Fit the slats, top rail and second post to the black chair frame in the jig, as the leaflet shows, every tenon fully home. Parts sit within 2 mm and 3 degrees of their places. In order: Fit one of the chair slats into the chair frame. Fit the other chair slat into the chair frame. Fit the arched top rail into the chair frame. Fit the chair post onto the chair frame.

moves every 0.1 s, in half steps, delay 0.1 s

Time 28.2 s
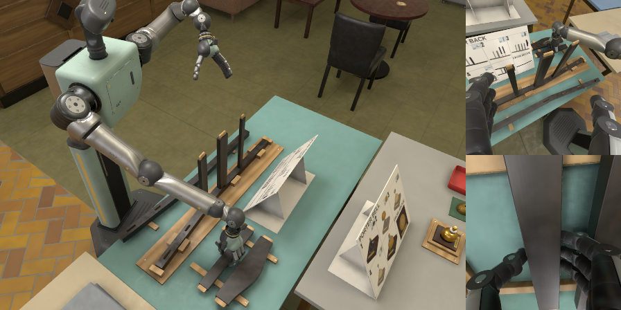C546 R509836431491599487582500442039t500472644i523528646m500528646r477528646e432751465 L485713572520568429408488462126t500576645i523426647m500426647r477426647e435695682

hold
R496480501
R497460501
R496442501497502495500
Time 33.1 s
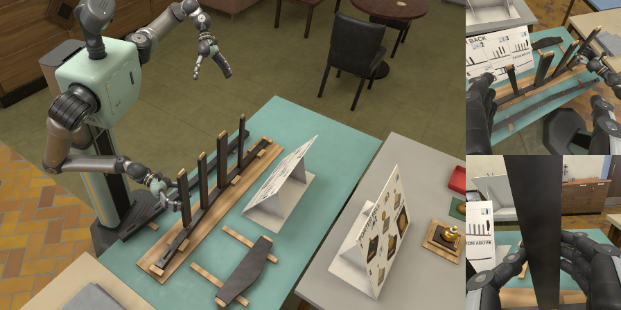C546 R462784459586516451450501413039t500472644i523528646m500528646r477528646e325777499 L485713572520568429408488462126t500576645i523426647m500426647r477426647e436695682

R496508501
R496508501
R496506499
R496506499
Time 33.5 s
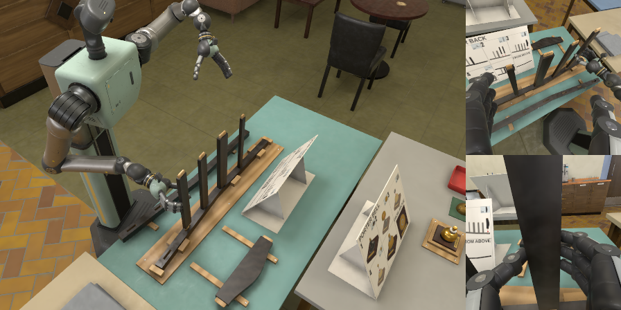C546 R462786460586516451450501413039t500472644i523528646m500528646r477528646e324777499 L485713572520568429408488462126t500576645i523426647m500426647r477426647e436695682

R498506499
R498508499
R499508497
R501508498
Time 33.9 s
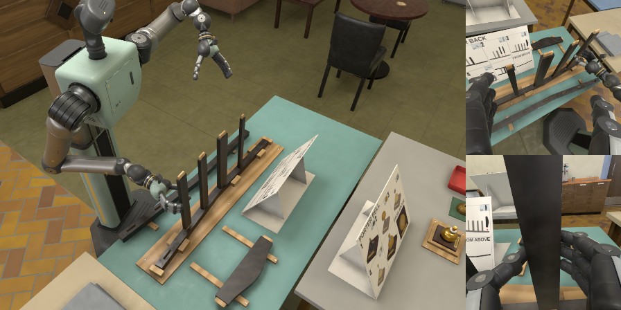C546 R462788460586516451450501413039t500472644i523528646m500528646r477528646e324777499 L485713572520568429408488462126t500576645i523426647m500426647r477426647e436695682

R501510498
R499510497
R496508499
R496508499
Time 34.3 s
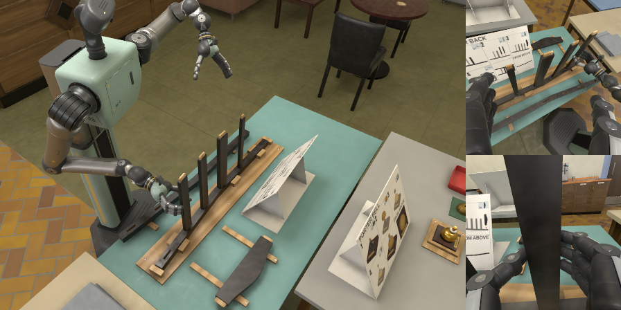C546 R462790459586516451450501413039t500472644i523528646m500528646r477528646e324777499 L485713572520568429408488462126t500576645i523426647m500426647r477426647e436695682

R496510499
R498510499
R498508499
R498512499
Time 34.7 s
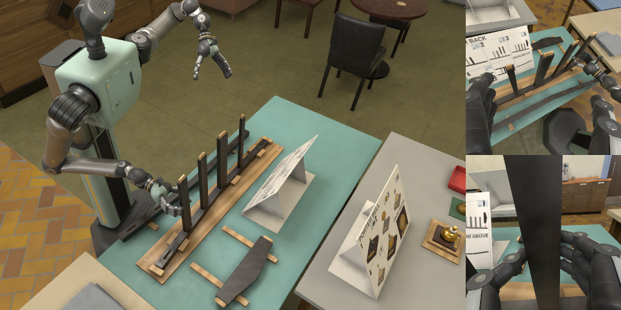C546 R462792459586515451450501413039t500472644i523528646m500528646r477528646e324777499 L485713573520568429408488462126t500576645i523426647m500426647r477426647e436695682

R498516499
R499498497
hold
R499500497
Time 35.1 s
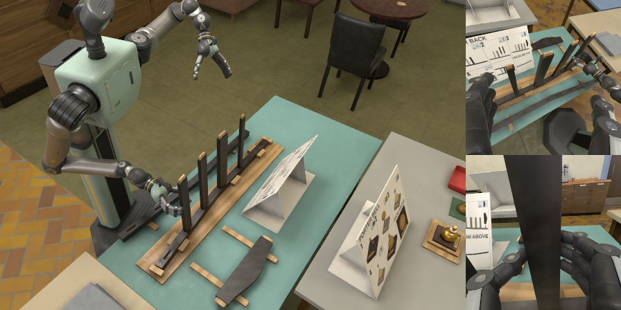C546 R462792459586515451450501413039t500472644i523528646m500528646r477528646e325777499 L485713573520568429408488462126t500576645i523426647m500426647r477426647e436695682

hold
hold
hold
R498502499t500518495i500489498m500489498r500489498
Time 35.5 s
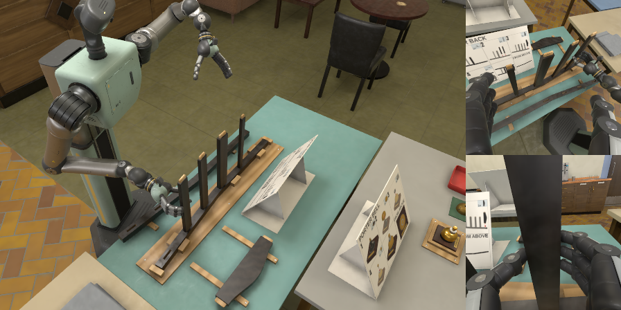C546 R462792459586516451450501413039t500472644i523528646m500528646r477528646e324777499 L485713573520568429408488462126t500576645i523426647m500426647r477426647e436695682

Rt500503500i500498500m500498500r500498500
Rt500499500i500501500m500501500r500501500
hold
Rt500500499i500501500m500501500r500501500
Rt500500499i500501500m500501500r500501500
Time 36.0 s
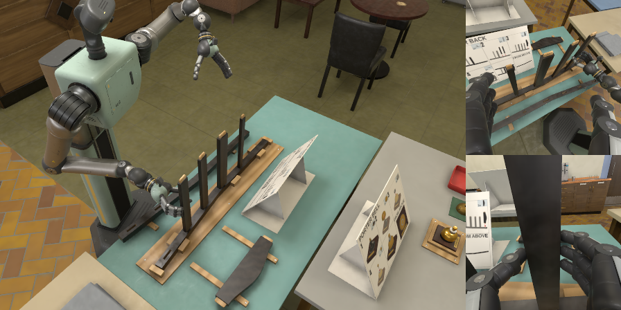C546 R462792459586516451450501413043t500469644i523530647m500530647r477530646e324777499 L485713572520568429408488462126t500576645i523426647m500426647r477426647e436695682

Rt500497500i500504500m500504500r500504500
R496498499t500491500i500508500m500508500r500508500
R486496504t500487501i500510500m500510500r500511500
R473492513t500487501i500512500m500512500r500512500
R458490520499498502500t500487501i500512500m500512500r500512500
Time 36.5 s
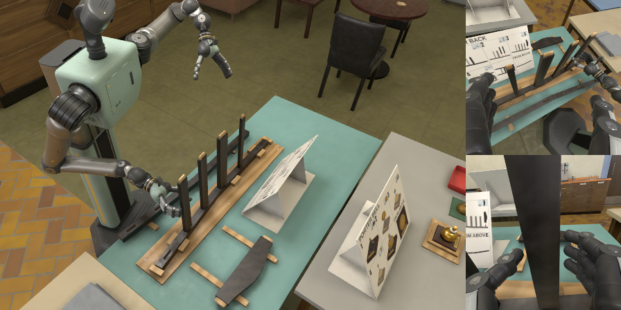C546 R460792460586516451450501413059t500461645i523538647m500538647r477538647e323777499 L485713572520568429408488462126t500576645i523426647m500426647r477426647e436695682

R447490517497494503500t500488500i500512500m500512500r500512500
R448498486489482509500t500487500i500512500m500512500r500512500
R461504450480470517500t500487500i500512500m500512500r500512500
R477508428476466522500t500488500i500511500m500511500r500511500
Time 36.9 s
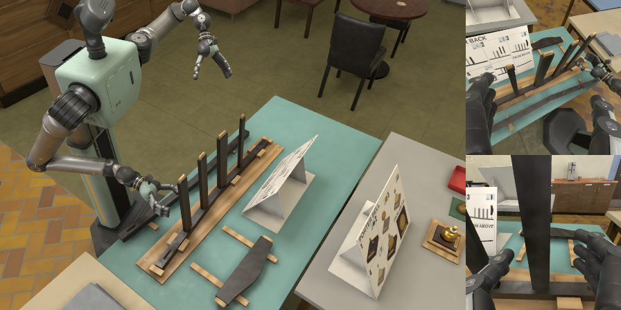C546 R451791460589518458458493409086t500448645i523552647m500552647r477552647e312770495 L485713573520568429408488462126t500576645i523426647m500426647r477426647e436695682

R487510421474464523500
R494512419474464521500
R499512416476464524500
R503512417476466524500e520420355
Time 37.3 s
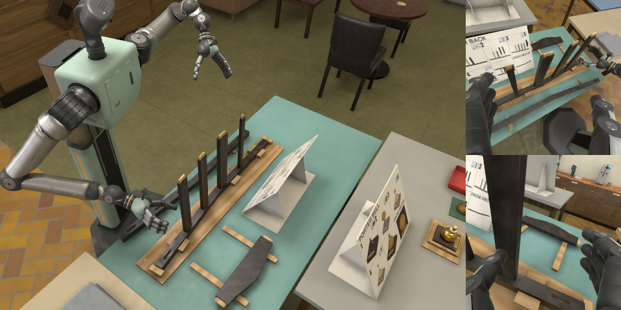C546 R448794444594527478487470405104t500439645i523560647m500560647r477561647e306758462 L485713572520568429408488462126t500576645i523426647m500426647r477426647e436695682

R509512419473468525500e534422372
R521516419471472526500e549434390
R533518420470478528500
R545520424469484532500
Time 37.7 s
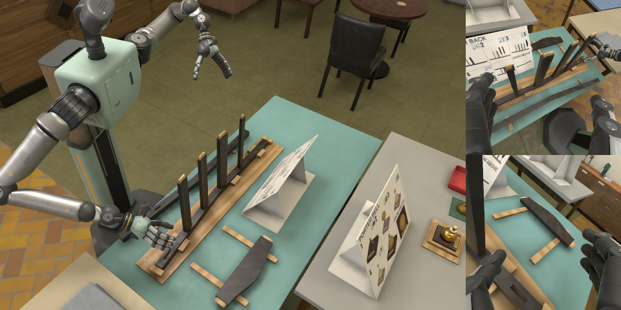C546 R452798426590542492515452414105t500438645i523560647m500560647r477561647e314742434 L485713572520568430408488462126t500576645i523426647m500426647r477426647e436695682

R553524433466490534500
R558524443468498530500e583518463
R564524451468504528500e578562497
R571526461469508526500e586596525
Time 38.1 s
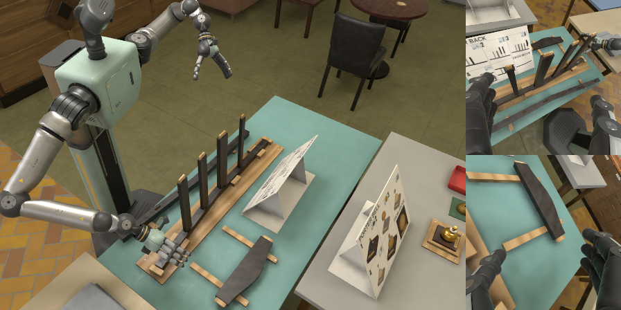C546 R465804412579559485532438428105t500438645i523560647m500561647r477561647e331740420 L485713572520568430408488462126t500576645i523426647m500426647r477426647e436695682

R580528471467514525500e606594531
R592530474468518530500
R593530479471518533500
R582528486476516537500
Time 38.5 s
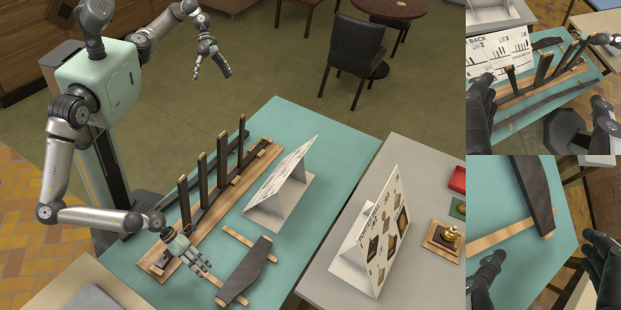C546 R483811405563568463540430440105t500438645i523560647m500561647r477561647e353758426 L485713572520568430408488462126t500576645i523426647m500426647r477426647e436695682

R569526494484516543500
R549516505498512546500
R529508515509510545500
R507504523520508544500
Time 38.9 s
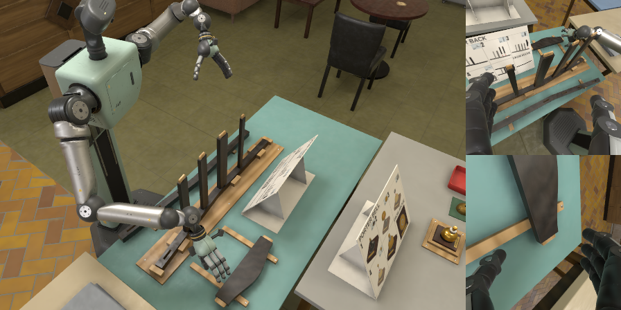C546 R496816404535581452556441441105t500438645i523560647m500561647r477561647e383765434 L485713572520568430408488462126t500576645i523426647m500426647r477426647e436695682

R492502527527506542500
R485500529530504539500
R483500528529504536500
R483500526526504531500
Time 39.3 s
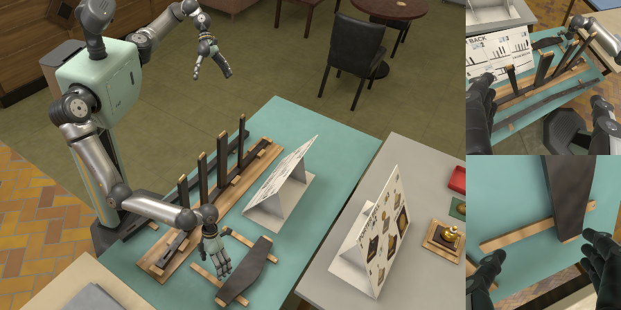C546 R494817410507595468567472431105t500438645i523560647m500561647r477561647e405766448 L485713572520568430408488462126t500576645i523426647m500426647r477426647e436695682

R485500522523502528500
R487500515516502522500
R491498510512502516500
R494498506508502509500
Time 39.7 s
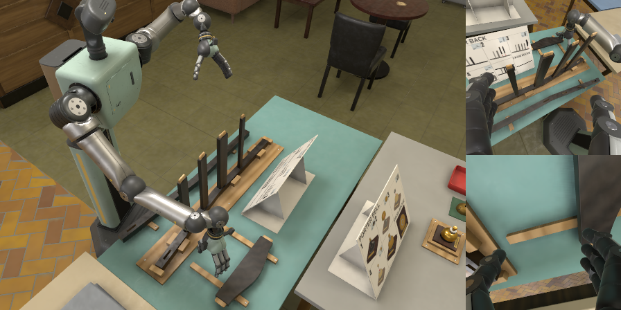C546 R492817415488598483569496428105t500438645i523560647m500561647r477561647e417761454 L485713572520568430408488462126t500576645i523426647m500426647r477426647e436695682

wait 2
R496498499500500500500
hold
B503497504
B510488514
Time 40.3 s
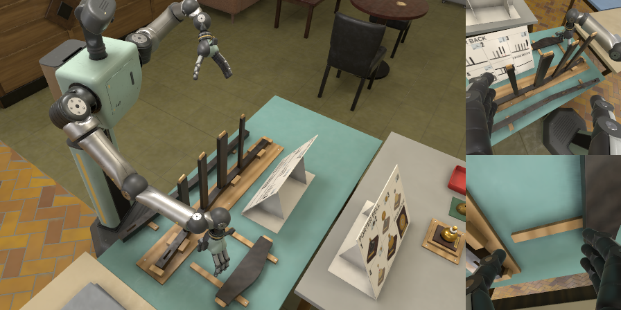C546 R491817416485598485569500428105t500438645i523560647m500561647r477561647e419759454 L485713572520568430408488462126t500576645i523426647m500426647r477426647e436695682

B519475527
B528465538
B533461544
B534460545
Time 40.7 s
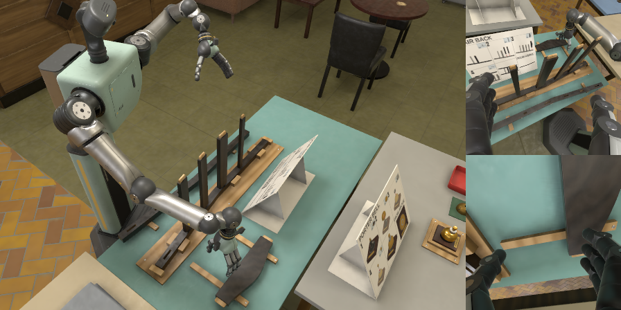C546 R505817414486598484574499433105t500438645i523560647m500561647r477561647e430759447 L487713571525568431411488455126t500576645i523426647m500426647r477426647e431696675

B529465540
B521474530
B510488514
hold
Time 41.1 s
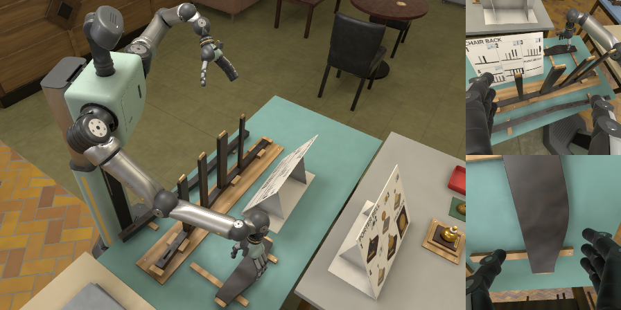C546 R528818412488598483581500442105t500438645i523560647m500561647r477561647e449759437 L493713564533568435417488445126t500576645i523426647m500426647r477426647e422695664

hold
R497496503500500500500
hold
hold
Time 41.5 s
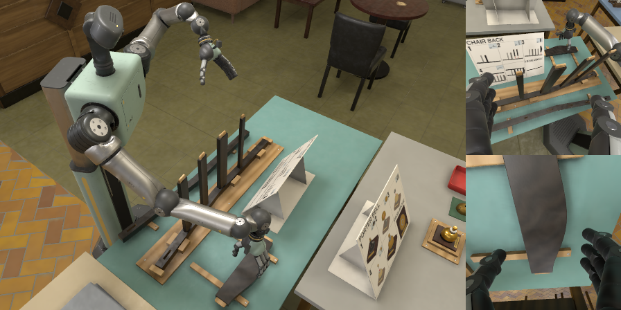C546 R528817414488598483582499442105t500438645i523560647m500561647r477561647e450759437 L492713567534568435418488445126t500576645i523426647m500426647r477426647e422695664

hold
hold
R497496503
hold
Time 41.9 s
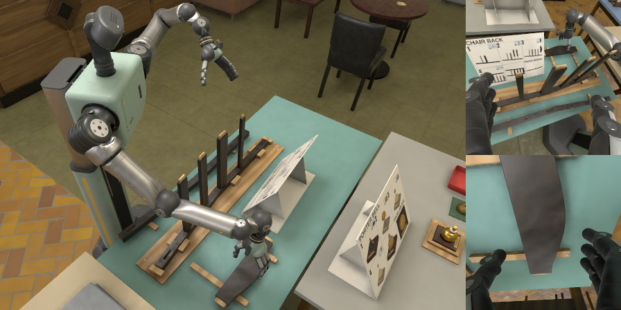C546 R529818413488598483582500442105t500438645i523560647m500561647r477561647e450759436 L493713565533568435418488445126t500576645i523426647m500426647r477426647e422695664

R498500499
R498512499
R499526502501500498500
R499540502
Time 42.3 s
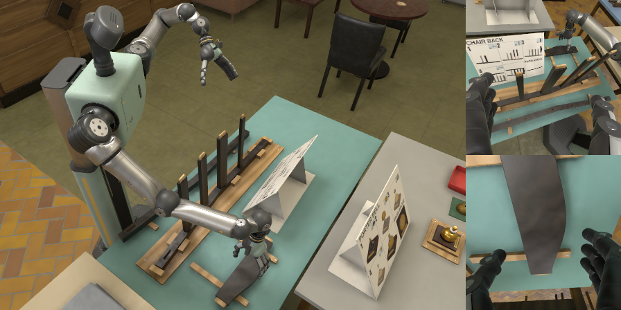C546 R529819413488598483582500442105t500438645i523560647m500561647r477561647e450759436 L492713566534568435418488445126t500576645i523426647m500426647r477426647e422695664

R497550501
R498550499
R498544499
R499532497
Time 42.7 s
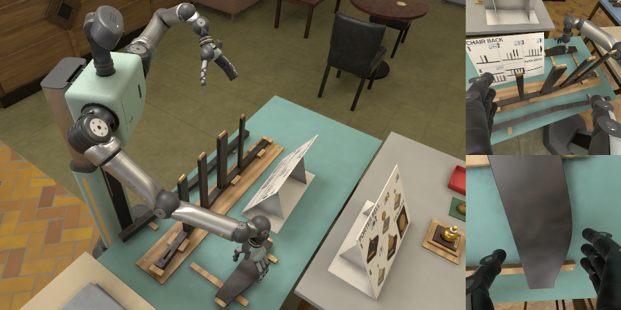C546 R529829414488598483582500442105t500438645i523560647m500561647r477561647e450758434 L492713566534568435418488445126t500576645i523426647m500426647r477426647e422695664

R499522497
R498512499
hold
hold
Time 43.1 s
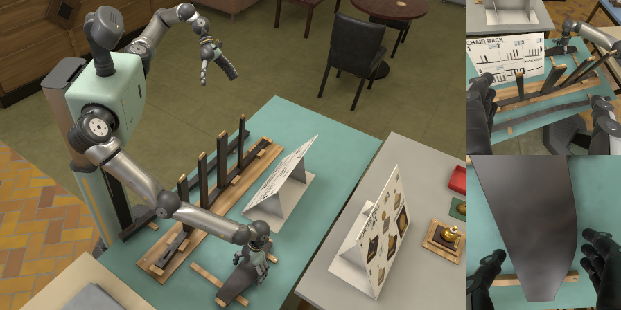C546 R529835414489598483582500442105t500438645i523560647m500561647r477561647e451757434 L492713566534568435418488445126t500576645i523426647m500426647r477426647e422695664

R496498499
Rt500502500
R498502499t500505500i500497500m500497500r500496500
R498508499t500508500i500493500m500493500r500493500
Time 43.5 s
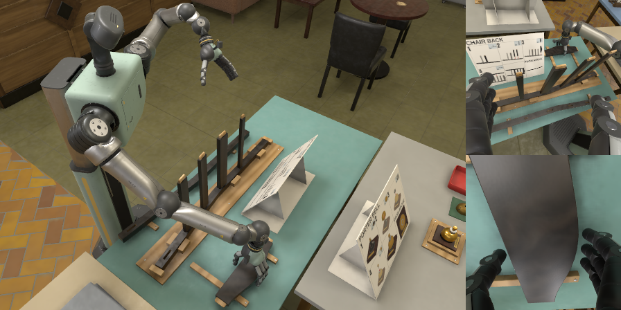C546 R529835414489598483582499442104t500438645i523560647m500561647r477561647e451757434 L492713566534568435418488445126t500576645i523426647m500426647r477426647e422695664

R498508499t500511500i500490500m500490500r500490500
Ri500489500m500489500r500489500
Rt500503500i500496500m500496500r500496500
Rt500504501r500498500
